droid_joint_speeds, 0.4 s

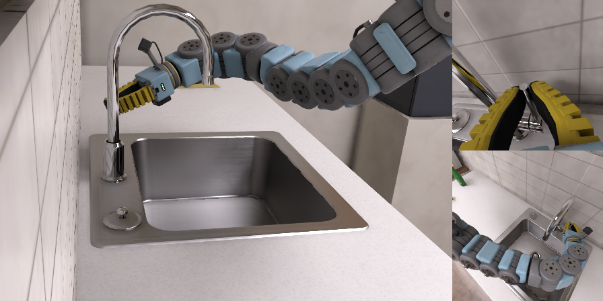R joints -46 15 15 12 89 -29 101, 557 520 137, -33 86 -38, 94 33 -6, 7. Torso joints 381. Base. Camera -532 562 474, 90 -25 -37, -24 -97 7

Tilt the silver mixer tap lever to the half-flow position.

[0.28, -0.03, -0.14, -0.02, 0.24, 0.01, -0.41, 0.98, 0.000, 0.000, 0.000, 0.000]
